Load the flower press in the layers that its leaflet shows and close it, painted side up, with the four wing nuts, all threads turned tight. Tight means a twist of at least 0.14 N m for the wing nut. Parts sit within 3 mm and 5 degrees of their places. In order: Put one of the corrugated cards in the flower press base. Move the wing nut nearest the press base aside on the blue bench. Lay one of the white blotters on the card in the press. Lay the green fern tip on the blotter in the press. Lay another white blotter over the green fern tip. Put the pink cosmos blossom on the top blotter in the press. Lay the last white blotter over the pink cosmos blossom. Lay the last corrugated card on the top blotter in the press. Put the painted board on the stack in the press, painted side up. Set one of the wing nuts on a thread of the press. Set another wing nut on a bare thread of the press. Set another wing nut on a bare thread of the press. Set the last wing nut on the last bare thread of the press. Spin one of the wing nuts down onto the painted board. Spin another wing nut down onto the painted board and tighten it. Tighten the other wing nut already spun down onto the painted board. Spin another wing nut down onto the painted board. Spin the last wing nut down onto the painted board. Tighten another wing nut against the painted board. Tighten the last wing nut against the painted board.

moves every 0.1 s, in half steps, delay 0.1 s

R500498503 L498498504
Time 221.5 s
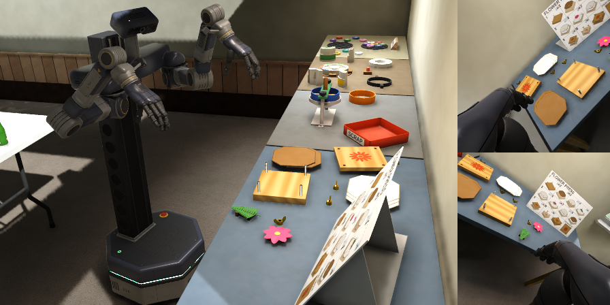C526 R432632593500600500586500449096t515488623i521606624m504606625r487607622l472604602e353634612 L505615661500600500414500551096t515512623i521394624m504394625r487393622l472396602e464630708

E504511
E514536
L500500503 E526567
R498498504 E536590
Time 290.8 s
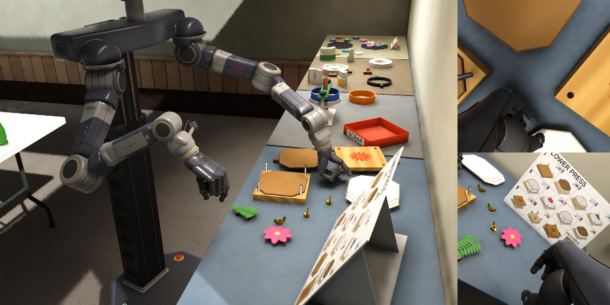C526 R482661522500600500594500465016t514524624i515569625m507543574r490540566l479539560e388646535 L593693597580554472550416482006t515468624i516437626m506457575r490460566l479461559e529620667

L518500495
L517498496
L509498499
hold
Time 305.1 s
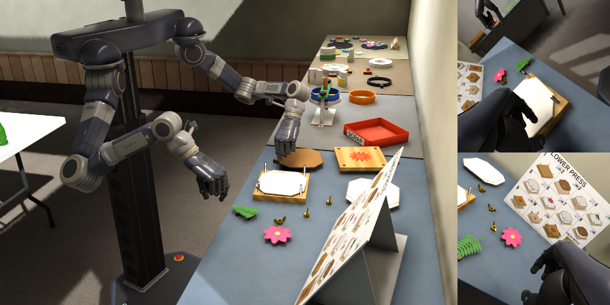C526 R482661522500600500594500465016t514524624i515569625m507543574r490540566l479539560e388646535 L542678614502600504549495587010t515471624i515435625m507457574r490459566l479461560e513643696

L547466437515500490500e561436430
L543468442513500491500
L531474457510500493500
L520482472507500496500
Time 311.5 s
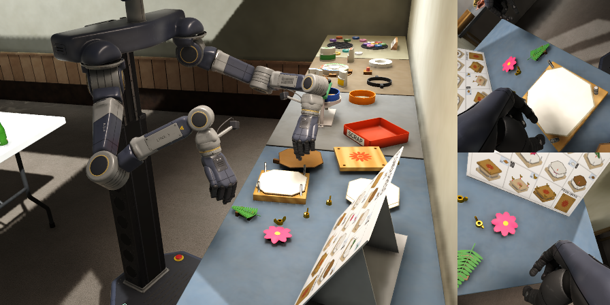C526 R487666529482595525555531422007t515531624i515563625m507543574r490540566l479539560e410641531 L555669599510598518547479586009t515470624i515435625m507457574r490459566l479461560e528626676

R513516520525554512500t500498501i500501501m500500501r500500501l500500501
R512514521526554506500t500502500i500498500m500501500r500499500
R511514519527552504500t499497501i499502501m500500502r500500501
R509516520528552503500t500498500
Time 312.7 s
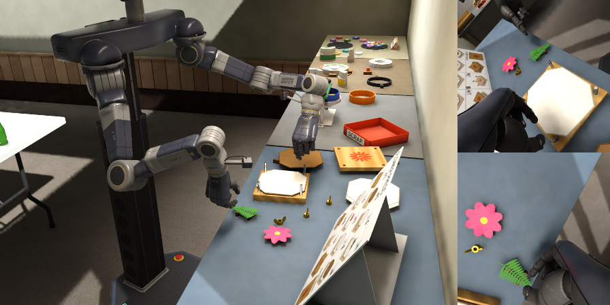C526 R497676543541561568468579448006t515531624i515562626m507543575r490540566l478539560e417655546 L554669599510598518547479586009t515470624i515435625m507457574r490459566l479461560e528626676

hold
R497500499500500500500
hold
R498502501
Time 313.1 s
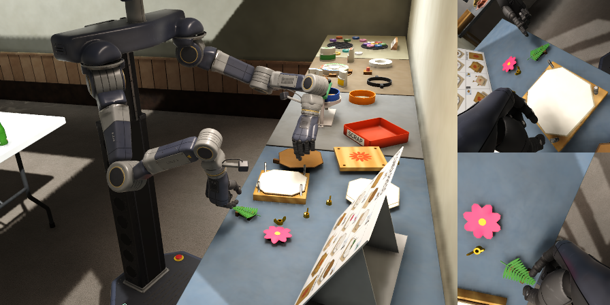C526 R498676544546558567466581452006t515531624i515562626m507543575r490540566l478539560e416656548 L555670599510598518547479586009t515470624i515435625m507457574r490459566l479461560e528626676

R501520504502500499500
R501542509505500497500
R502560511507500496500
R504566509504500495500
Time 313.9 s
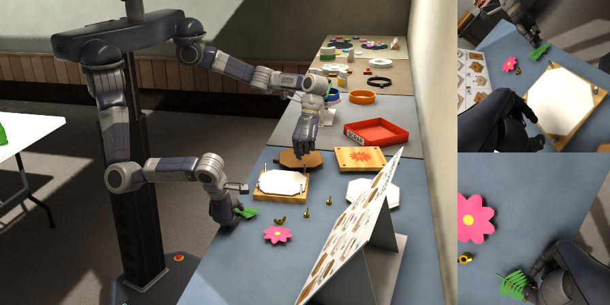C526 R499693546548554570470584456006t515531624i515562626m507543575r490540566l478539560e413660554 L555669599510598518547479586009t515470624i515435625m507457574r490459566l479461560e528626676

R511500519
R510498518
R505498511
Ri500502500
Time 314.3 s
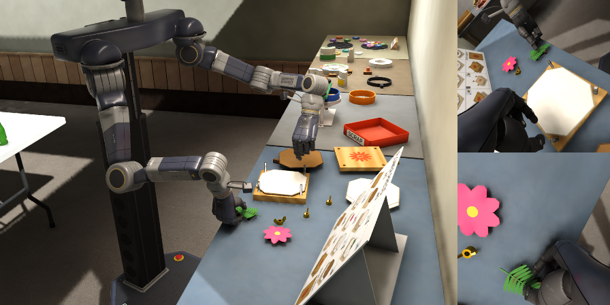C526 R502694550548554569469584456006t515531624i515561625m507543575r490540566l478539560e414660555 L555670599510598518547479586009t515470624i515435625m507457574r490459566l479461560e528626676

R498500501502500499500
hold
hold
R497496499503502498500t500504500i500498500
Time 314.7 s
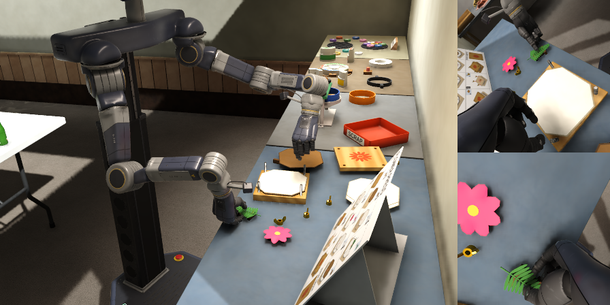C526 R502694550548553570470585456006t515532624i516561625m507543575r490540566l478539560e414660555 L554670599510598518547479586009t515470624i515435625m507457574r490459566l479461560e528626676

R498492497507502493500i500497500
R497492495514500488500t500504500i500496500
R494492495520500487500t500504500i500496500
R492494496523500484500t500504500i501496500
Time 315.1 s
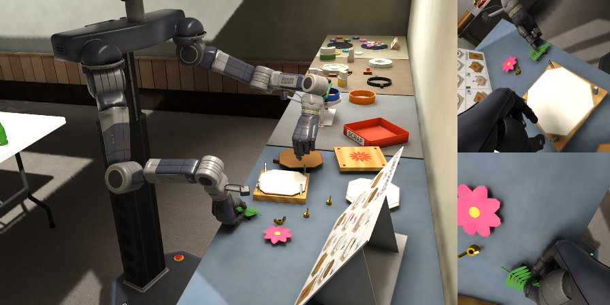C526 R502692549551545573475589463000t515535624i516558625m507543575r490540566l478539560e413661555 L555670599510598518547479586009t515470624i515435625m507457574r490459566l479461560e528626676

R494496495524500482500t500504500i501496500
R495496496520500484500t500504500i501496500
R496492498515500490500t500504500i500496500
R497484499512500492500
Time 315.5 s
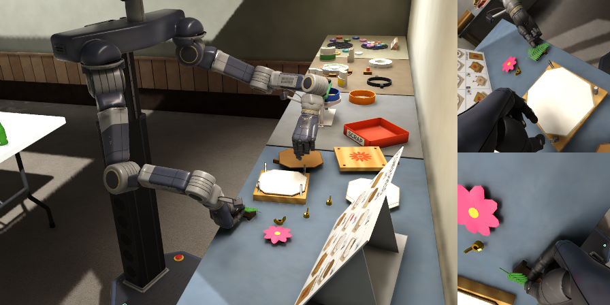C526 R501691549555526579485597478000t515540624i517555626m507543575r490540566l478539560e411662557 L555670599510598518547479586009t515470624i515435625m507457574r490459566l479461560e528626676

R497474499512500492500t500503498i500496498m500500498r500500499l501500499
R497468499513500491500m500500497r500500497l501500497
R496468498513500491500t500506498i501494498m500500497
R497480499508500494500i501495499m500500497r500500497
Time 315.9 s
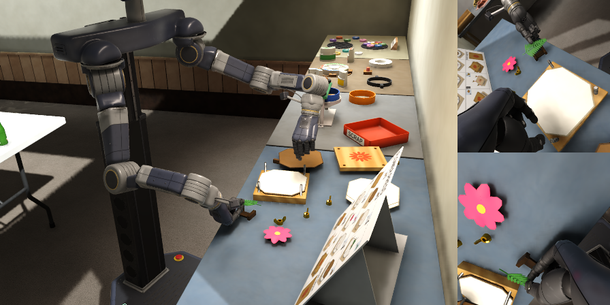C526 R501685548557515581491599488000t515540624i516553625m507543573r490540564l479539558e411662557 L555670599510598518547479586009t515470624i515435625m507457574r490459566l479461560e528626676

Rm500500497r500501498l500501498
Rt501505499r500501498
hold
R495498503
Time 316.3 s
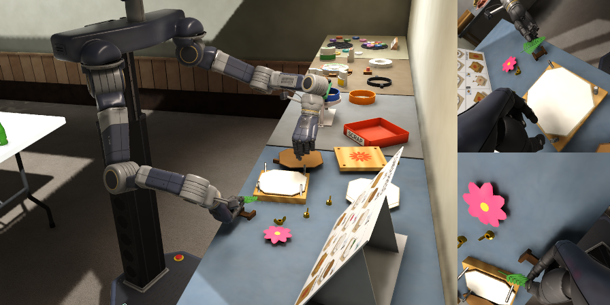C526 R501683548557512581493599490000t515541624i517553626m507543569r490541561l479540555e411662557 L555670599510598518547479586009t515470624i515435625m507457574r490459566l479461560e528626676

R481486515500504500500
R464474532500510500500
R448462548500514500500
R437454557500516500500
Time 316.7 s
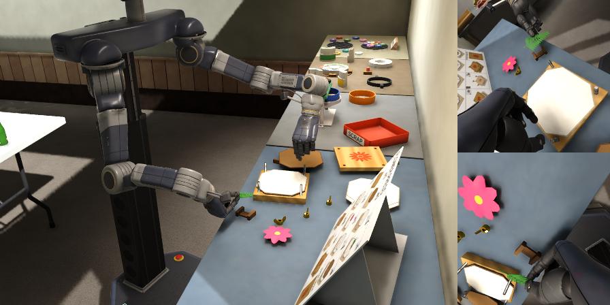C526 R496679553561513578492599490000t515541624i517553626m507543569r490541561l479540555e408664561 L555670599510598518547479586009t515470624i515435625m507457574r490459566l479461560e528626676

R436448563500518500500
R442442564500520500500
R461434563502524499500
R484428562502526499500
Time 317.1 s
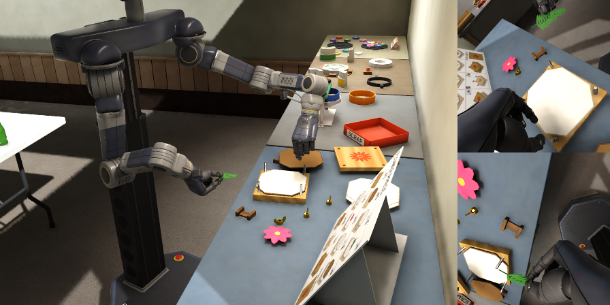C526 R483668565572513568491599491000t515541624i517553626m507543569r490541561l479540555e400669581 L554670599510598518547479586009t515470624i515435625m507457574r490459566l479461560e528626676

R508426555500526500500
R526430543500524500500
R526448528502518499500
R517466518502512499500
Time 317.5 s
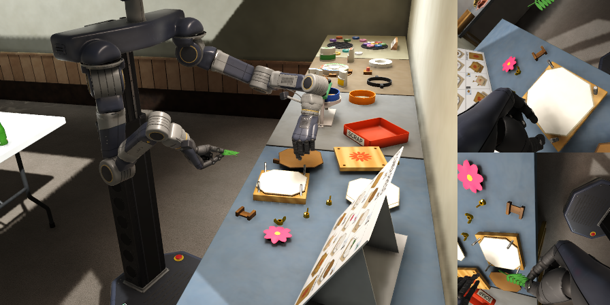C526 R487652575584513553489599493000t515541624i517553626m507543569r490541561l479540555e399669586 L555670599510598518547479586009t515470624i515435625m507457574r490459566l479461560e528626676

R507482510
hold
R498500501
hold
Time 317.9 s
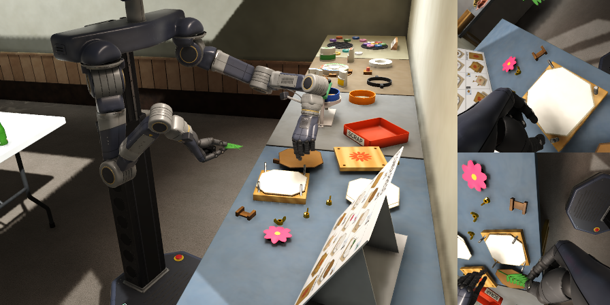C526 R489649577586512550489599494000t515541624i517553626m507543569r490541561l479540555e400669583 L555670599510598518547479586009t515470624i515435625m507457574r490459566l479461560e528626676

hold
hold
R497500499
hold
R497500499
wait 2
B501499502
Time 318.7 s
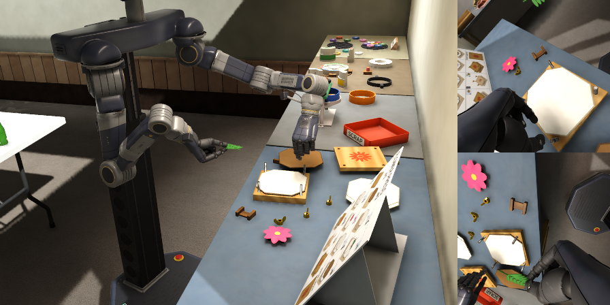C526 R489650577586512550490599494000t515541624i517553626m507543569r490541561l479540555e400669583 L555670599510598518547479586009t515470624i515435625m507457574r490459566l479461560e528626676

B506495510
B512490521
B519485532
B525481542
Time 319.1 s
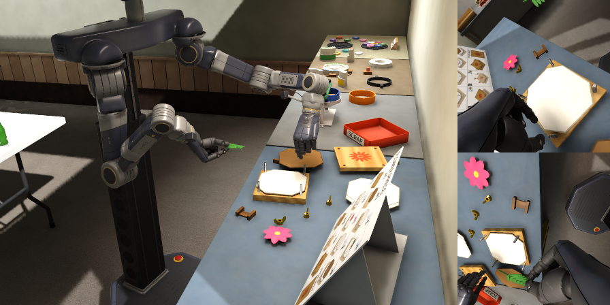C526 R491649577584512552490599493000t515541624i517553626m507543569r490541561l479540555e403669579 L556669601509598518544479587009t515470624i515435625m507457574r490459566l479461560e528626676

B531478551
B536474560
B540471566
B543469572
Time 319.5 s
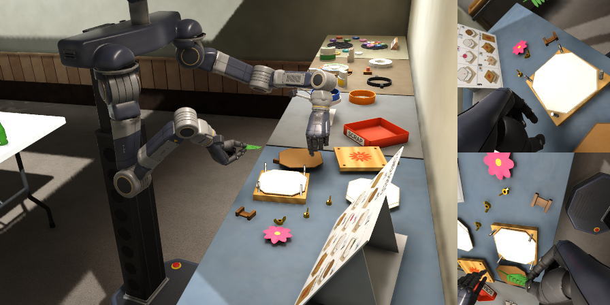C526 R507650573576512564491599492000t515541624i517553626m507543569r490541561l479540555e418669563 L567670607506598520531479593009t515470624i515435625m507457574r490459566l479461560e527626678

B546468575
B547467578
B548467578
B547468578
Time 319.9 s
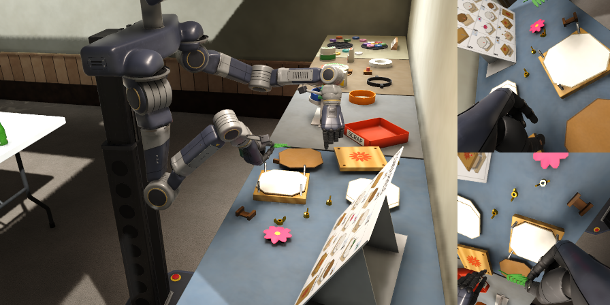C526 R529650574559512580493599490000t515541624i517553626m507543569r490541561l479540555e446669544 L581669621502598521509479597009t515470624i515435625m507457574r490459566l479461560e526626681

B546469575
B543470571
B539472565
B534475558
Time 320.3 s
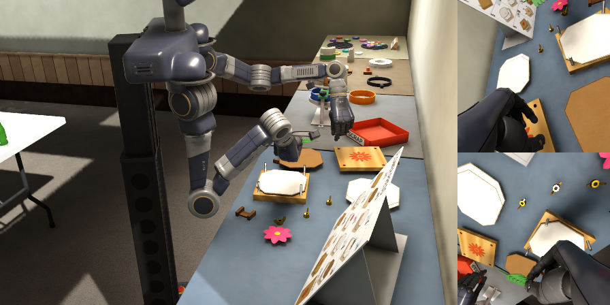C526 R552650580539512591495599489000t515541624i517553626m507543569r490541561l479540555e477669532 L592670637497598521487479597009t515470624i515435625m507457574r490459566l479461560e524626683

B530478550
B524481541
B518486531
B511491520
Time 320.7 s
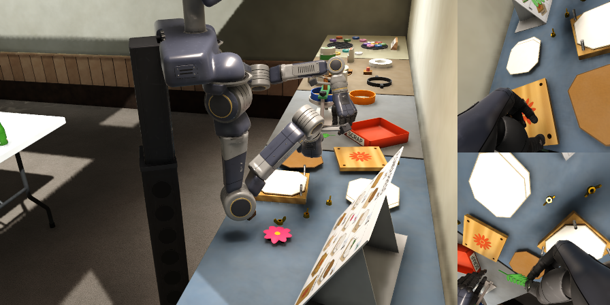C526 R566650587525512596497599488000t515541624i517553626m507543569r490541561l479540555e500669528 L596670650494598520472479594009t515470624i515435625m507457574r490459566l479461560e522626685

B505496510
hold
hold
hold
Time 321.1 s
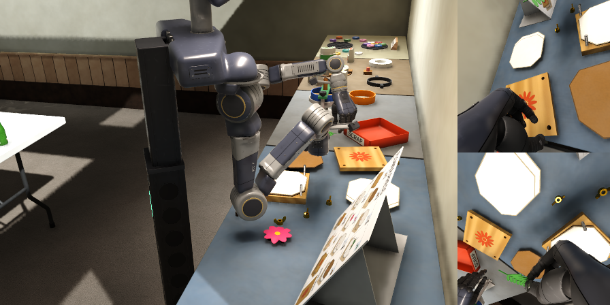C526 R569650589521512597498599488000t515541624i517553626m507543569r490541561l479540555e505669528 L597669653493598519468479593009t515470624i515435625m507457574r490459566l479461560e521626685

hold
hold
hold
hold
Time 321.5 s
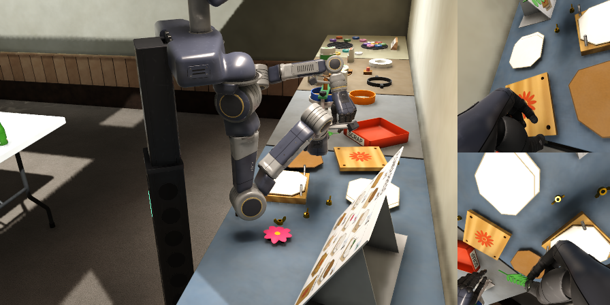C526 R569650589521512597497599488000t515541624i517553626m507543569r490541561l479540555e505669527 L597670653493598519468479593009t515470624i515435625m507457574r490459566l479461560e522626685

hold
R492496498500488500500
R486496499500476500500
R482508498500464500500
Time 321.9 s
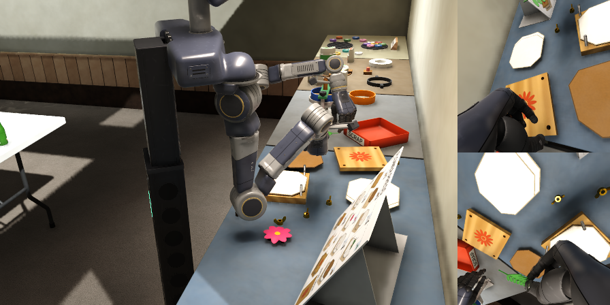C526 R568649589518512598498599488000t515541624i517553626m507543569r490541561l479540555e506669527 L597669653493598519468479593009t515470624i515435625m507457574r490459566l479461560e522626685

R476520498500452500500
R471526499500448498500
R471528501500448498500
R470528503500448500500
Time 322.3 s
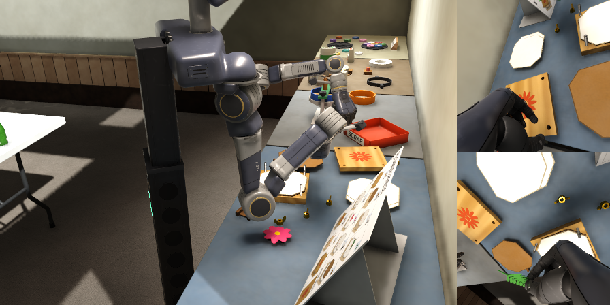C526 R563653589485512598502599488000t515541624i517553626m507543569r490541561l479540555e511669525 L597670653493598519468479593009t515470624i515435625m507457574r490459566l479461560e522626685

R470526503500448500500e539490474
R470528503500448500500e546484464
R471530501500448500500e549480460
R470528503500448498500e552478465
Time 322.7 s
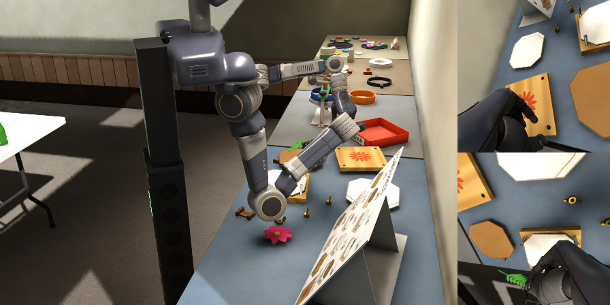C526 R555659589449512585506599490000t515541624i517553626m507543569r490541561l479540555e519666520 L597670653493598519468479593009t515470624i515435625m507457574r490459566l479461560e522626685

R470528505500448498500e556476474
R468528507500448500500e558474483
R468528507500448500500e561470488
R469526507500450498500e564464489
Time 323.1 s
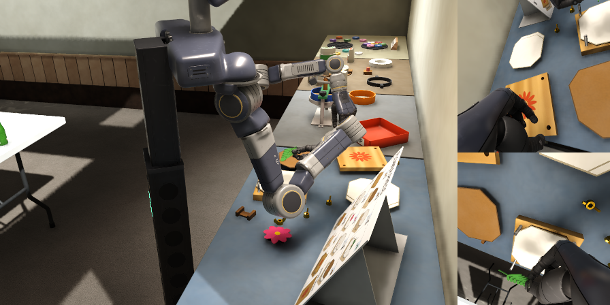C526 R548666589420512558510599493000t515541624i517553626m507543569r490541561l479540555e530661514 L597670653493598520468479593009t515470624i515435625m507457574r490459566l479461560e522626685

R470524505500454498500e566460491
R476518505500466500500e555462495
R483512502500478500500e539470499
R492506500500488498500e521482499
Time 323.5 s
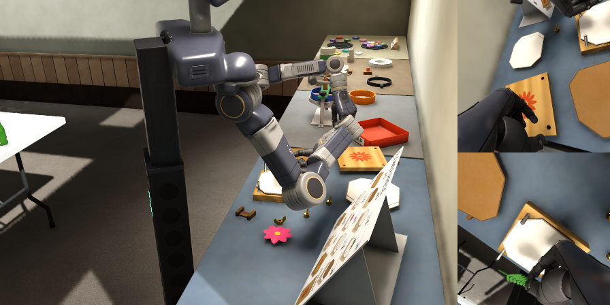C526 R541671590405512528512599497000t515541624i517553626m507543569r490541561l479540555e543654512 L597670653493598520468479593009t515470624i515435625m507457574r490459566l479461560e522626685

hold
R498500500
hold
hold
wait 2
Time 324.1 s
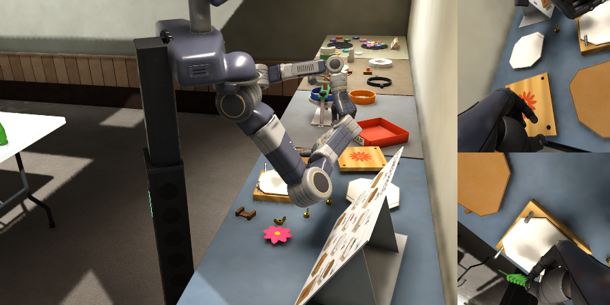C526 R540672590404513523512599498000t515541624i517553626m507543569r490541561l479540555e546652512 L597670653493598519468479593009t515470624i515435625m507457574r490459566l479461560e522626685

R496498499
hold
hold
hold
R500514500496500491500e510490492
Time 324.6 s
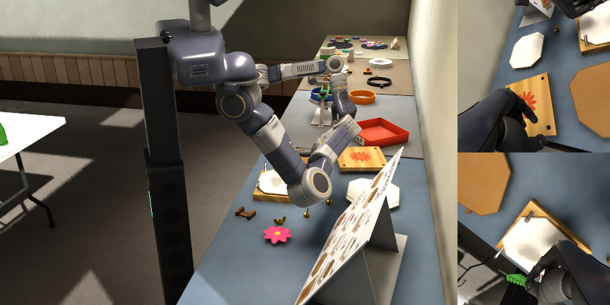C526 R540672590404513523513599498000t515541624i517553626m507543569r490541561l479540555e545652512 L597670653493598519468479593009t515470624i515435625m507457574r490459566l479461560e522626685

R500530500494502482500e516482483
R500538500492502473500e519478480
R500538500492500467500e519476482
R500532502492500465500e515480487
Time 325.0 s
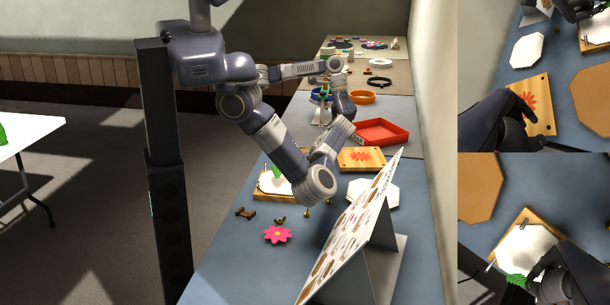C526 R541679590407528523527596493000t515541624i517553626m507543569r490541561l479540555e548649509 L597670653493598520468479593009t515470624i515435625m507457574r490459566l479461560e522626685

R498526501493500469500
R500518500494502476500
R500510500496502483500
hold
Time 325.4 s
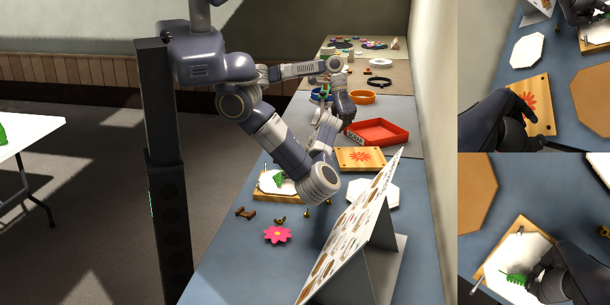C526 R541685590415548521546588488000t515541624i517553626m507543569r490541561l479540555e550646507 L597670653493598519468479593009t515470624i515435625m507457574r490459566l479461560e522626685

hold
hold
R501500496500504500500
R502500492500508500500
R502500490500510500500
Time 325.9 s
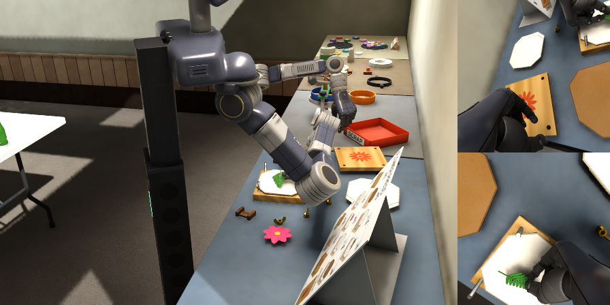C526 R542685590416550522548587487000t515541624i517553626m507543569r490541561l479540555e550646507 L597670653493598519468479593009t515470624i515435625m507457574r490459566l479461560e522626685

R502500492500508500500
hold
R500498498500502500500
hold
